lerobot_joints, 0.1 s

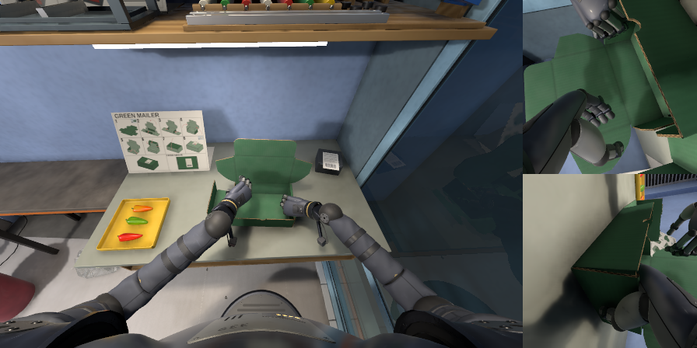R joints 7 31 -33 100 47 -38 -80, 508 -125 32, 67 -3 -74, 1 100 -2, 3, tips 16 35 124, 20 54 125, 3 54 125, -13 53 122, -28 62 109. L joints 9 25 -45 116 -22 -51 -21, 521 99 142, 78 39 -48, -45 89 -1, 39, tips 15 -20 124, 21 -74 125, 4 -74 126, -12 -75 122, -28 -76 110. Torso joints 797. Base. Head 0 50. Camera 127 0 704, 64 0 -77, 0 -100 0
{"right_j1.pos": 7.2, "right_j2.pos": 30.8, "right_j3.pos": -32.8, "right_j4.pos": 100.0, "right_j5.pos": 47.4, "right_j6.pos": -38.3, "right_j7.pos": -80.0, "right_grip.pos": 4, "right_thumb_x.pos": 15.6, "right_thumb_y.pos": 35.3, "right_thumb_z.pos": 124.0, "right_index_x.pos": 20.3, "right_index_y.pos": 53.7, "right_index_z.pos": 125.0, "right_middle_x.pos": 3.0, "right_middle_y.pos": 53.7, "right_middle_z.pos": 124.7, "right_ring_x.pos": -12.9, "right_ring_y.pos": 52.9, "right_ring_z.pos": 122.3, "right_little_x.pos": -27.9, "right_little_y.pos": 62.4, "right_little_z.pos": 108.6, "left_j1.pos": 8.9, "left_j2.pos": 25.4, "left_j3.pos": -45.2, "left_j4.pos": 116.0, "left_j5.pos": -21.8, "left_j6.pos": -51.0, "left_j7.pos": -21.1, "left_grip.pos": 41, "left_thumb_x.pos": 14.7, "left_thumb_y.pos": -19.8, "left_thumb_z.pos": 124.1, "left_index_x.pos": 21.1, "left_index_y.pos": -73.8, "left_index_z.pos": 125.1, "left_middle_x.pos": 3.8, "left_middle_y.pos": -74.2, "left_middle_z.pos": 125.5, "left_ring_x.pos": -12.1, "left_ring_y.pos": -74.7, "left_ring_z.pos": 121.5, "left_little_x.pos": -27.7, "left_little_y.pos": -76.1, "left_little_z.pos": 109.7, "t1.pos": 796.7, "forward.pos": 0.0, "left.pos": 0.0, "turn_left.pos": 0.0, "pan.pos": -0.1, "tilt.pos": 50.1}

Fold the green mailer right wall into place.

{"right_j1.pos": 6.9, "right_j2.pos": 30.9, "right_j3.pos": -32.7, "right_j4.pos": 100.1, "right_j5.pos": 47.5, "right_j6.pos": -37.9, "right_j7.pos": -80.0, "right_grip.pos": 0, "right_thumb_x.pos": 20.2, "right_thumb_y.pos": 70.4, "right_thumb_z.pos": 105.7, "right_index_x.pos": 19.4, "right_index_y.pos": 35.2, "right_index_z.pos": 116.1, "right_middle_x.pos": 4.1, "right_middle_y.pos": 45.4, "right_middle_z.pos": 120.7, "right_ring_x.pos": -11.7, "right_ring_y.pos": 46.3, "right_ring_z.pos": 119.4, "right_little_x.pos": -27.7, "right_little_y.pos": 62.9, "right_little_z.pos": 108.5, "left_j1.pos": 8.7, "left_j2.pos": 25.5, "left_j3.pos": -45.2, "left_j4.pos": 116.3, "left_j5.pos": -22.0, "left_j6.pos": -51.1, "left_j7.pos": -21.1, "left_grip.pos": 42, "left_thumb_x.pos": 14.3, "left_thumb_y.pos": -19.8, "left_thumb_z.pos": 124.1, "left_index_x.pos": 20.7, "left_index_y.pos": -73.5, "left_index_z.pos": 125.1, "left_middle_x.pos": 3.8, "left_middle_y.pos": -73.7, "left_middle_z.pos": 125.2, "left_ring_x.pos": -12.1, "left_ring_y.pos": -75.2, "left_ring_z.pos": 121.6, "left_little_x.pos": -27.7, "left_little_y.pos": -76.5, "left_little_z.pos": 109.7, "t1.pos": 796.7, "forward.pos": 0.0, "left.pos": 0.0, "turn_left.pos": 0.0, "pan.pos": -0.1, "tilt.pos": 50.1}
